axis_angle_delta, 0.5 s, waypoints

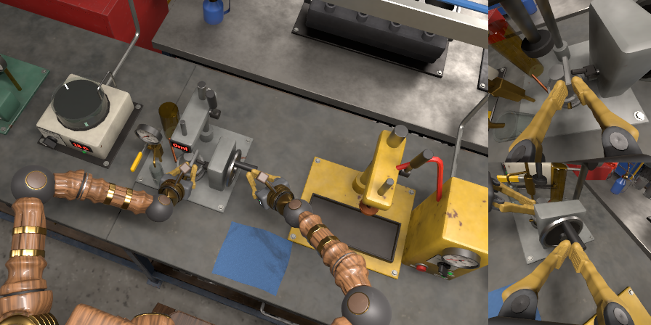R 611 -59 1050, 49 71 -51, 82 -57 0, 0. L 594 132 984, 84 0 -54, 0 -100 0, 9. Camera 124 -169 2174, 42 12 -90, 34 -94 3

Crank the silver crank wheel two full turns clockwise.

right position: 0.4 0.0 0.2; rotation: -0.08 -0.85 -0.52 0.2; gripper: 0.0
left position: 0.0 0.0 -0.2; rotation: 0.35 0.85 0.39 0.2; gripper: 0.0
